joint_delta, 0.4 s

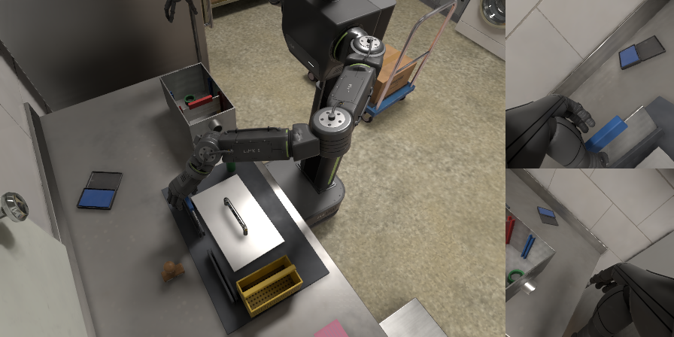R joints 26 121 -22 129 97 -46 33, 402 -374 290, 0 0 -100, 100 0 0, 81, tips 13 -10 103, 18 89 104, 3 90 105, -11 90 102, -24 88 86. L joints 91 41 -102 75 68 -51 45, 675 241 138, 0 0 -100, -100 0 0, 37, tips 13 -14 104, 18 -63 105, 3 -64 105, -11 -64 102, -23 -66 92. Torso joints 807. Base. Camera 727 730 934, -28 -49 -82, -87 49 0

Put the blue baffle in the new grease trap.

R501501501499503498499500 L495496486494496517509487t499494500i500505500m500508500r500510500l500507500 T499 B500500500
